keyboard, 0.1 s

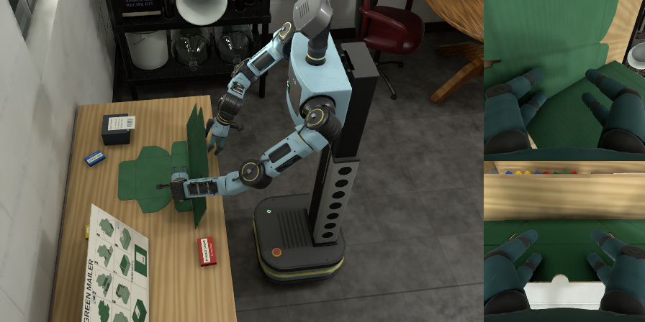R -111 1431 1269, -38 93 -5, 13 0 -99, 66, tips 18 -41 131, 19 41 131, -19 41 131, -19 -41 132. L -236 1575 1201, -9 68 72, -9 -73 68, 52, tips 19 34 131, 19 -34 131, -19 -34 131, -19 33 131. Base. Camera 2395, 0 77 64, 100 -1 0

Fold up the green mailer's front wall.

R> w1 ring 0 1 -1 L> z12
